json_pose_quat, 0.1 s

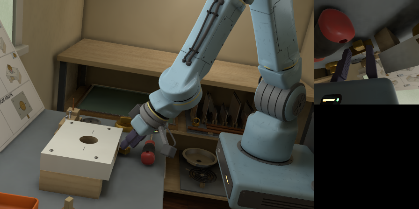R 461 221 36, 53 -8 -85, 48 85 21, 32. Camera 413 990 411, -1 -95 -33, -99 -4 16
{"arm": {"position": [0.461, 0.221, 0.036], "rotation": [0.274, 0.270, 0.922, 0.036], "gripper": 0.032}}

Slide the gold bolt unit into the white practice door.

{"arm": {"position": [0.467, 0.218, 0.025], "rotation": [0.272, 0.254, 0.928, 0.024]}}
